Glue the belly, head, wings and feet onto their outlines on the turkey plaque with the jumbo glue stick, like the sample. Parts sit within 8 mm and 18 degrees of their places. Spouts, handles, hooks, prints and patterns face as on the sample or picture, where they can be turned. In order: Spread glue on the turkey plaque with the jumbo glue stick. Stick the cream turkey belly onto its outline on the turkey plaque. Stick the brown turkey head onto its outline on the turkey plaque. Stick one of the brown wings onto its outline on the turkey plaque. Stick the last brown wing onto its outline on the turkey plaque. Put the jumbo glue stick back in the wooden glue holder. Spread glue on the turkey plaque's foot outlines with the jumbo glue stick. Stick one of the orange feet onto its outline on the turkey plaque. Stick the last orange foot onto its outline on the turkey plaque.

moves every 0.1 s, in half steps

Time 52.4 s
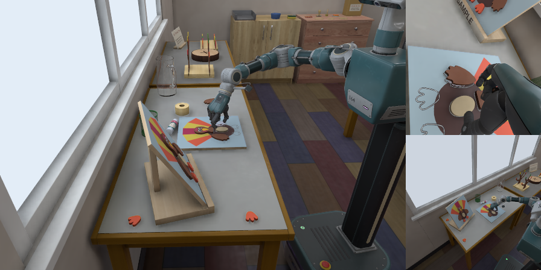C530 R518658542500600500433500425033t515514609i515580610m506543572r490541563l479540556e599601605

R486492624502572501500r500500502l500500502
R484494624502572501500r500500502
R484496624500572500500r500500502
R484496624500574500500l500500502
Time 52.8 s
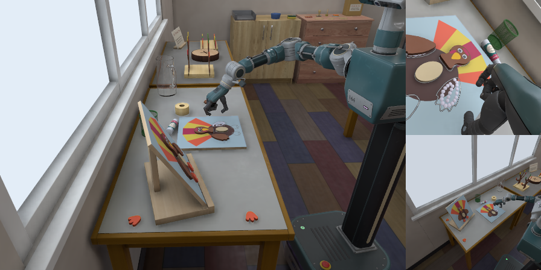C530 R514657568500600499406500467033t515514609i515580610m506543574r490541566l478539558e609595611

R486498624502574501500
R484498624502574501500
R483500625502574501500
R484500624502572501500
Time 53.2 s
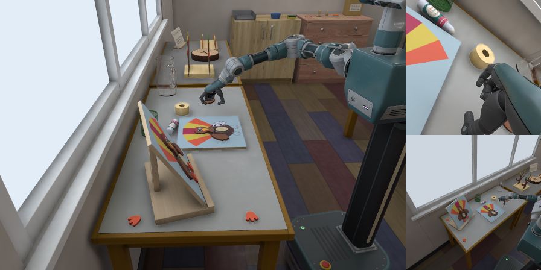C530 R511657593500600500402500518033t515514609i515580610m506543574r490541566l478539559e613592613

R486502624502572501500
R484504624502574501500
R484510619503572499500e467516486
R487516594503556499500
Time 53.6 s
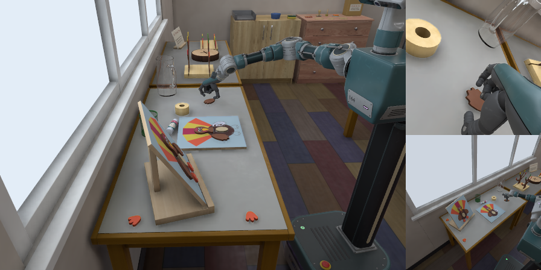C530 R508658615500600500418500558033t515514609i515580610m506543574r490541566l478539559e610594612

R492518565502538501500
R498516530500520500500
R500506509500508500500
hold
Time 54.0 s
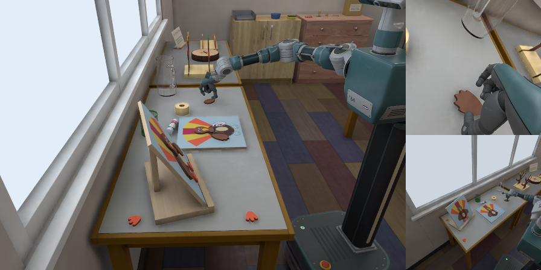C530 R507661625500600500430500572033t515514609i515580610m506543574r490541566l478539559e606596610

hold
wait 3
R501496498
hold
hold
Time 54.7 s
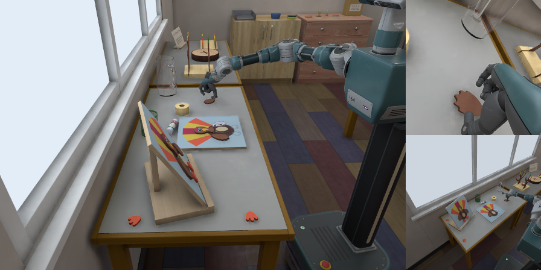C530 R506661624500600500430500572033t515514609i515580610m506543574r490541566l478539559e606596610

hold
R504518497
R504536500
R504544500
R504534500t501503498i501497498
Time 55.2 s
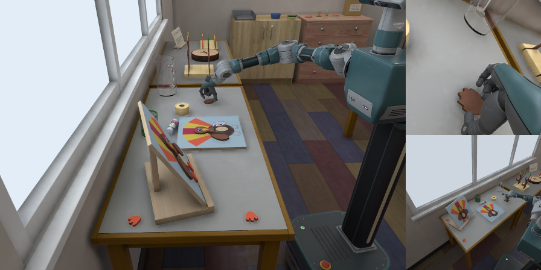C530 R507666625500600500430500572033t515514609i515580610m506543574r490541566l478539559e606598609

R504520497t501505498i501495498
R504510497t501505498
R503504499i501496500
Rt500499500i500498499
